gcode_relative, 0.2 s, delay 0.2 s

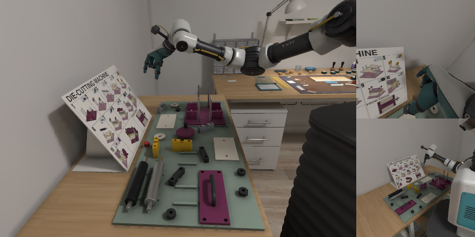R 507 -641 231, 36 7 -93, 37 -92 8, 58, tips 15 -3 125, 15 96 125, 6 44 74, -10 40 66, -22 40 59. Base. Camera 621 288 455, -21 -87 -44, -97 26 -4

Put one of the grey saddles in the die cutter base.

G91 G1 X-6.1 Y-19.4 Z-16.4 A2.0 B-0.4 C-8.0 S58.6
